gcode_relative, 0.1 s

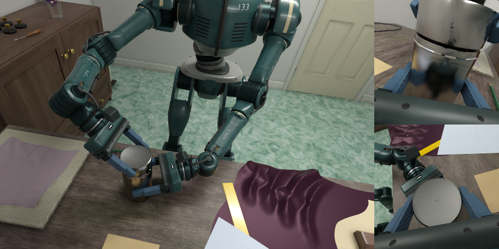R 612 -168 151, 6 72 -69, 100 -8 0, 79. L 614 -176 62, 37 -92 -10, -93 -37 0, 79. Camera 977 -31 613, -75 -4 -66, -13 99 9

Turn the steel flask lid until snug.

T1 G91 G1 X-0.2 Y0.0 Z0.0 A0.1 B0.0 C-1.0 S62.4
T2 G91 G1 X0.0 Y0.0 Z0.0 A0.0 B0.0 C0.0 S68.9
